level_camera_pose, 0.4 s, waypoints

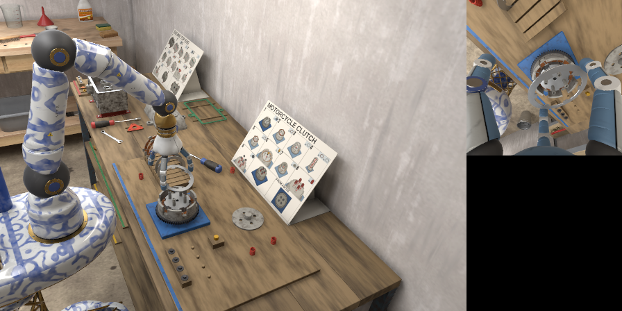R -155 753 1005, 4 100 0, 80 -3 -59, 137, tips 0 -88 143, 62 34 149, -61 34 149. Base. Camera 919, 4 56 83, 100 -7 0
R461688501504600500580497441137t500500500i500500500m500500500 B500500500

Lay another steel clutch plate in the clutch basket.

R461699496520597488583477449122t500500499i495499501m505499501 B501500500
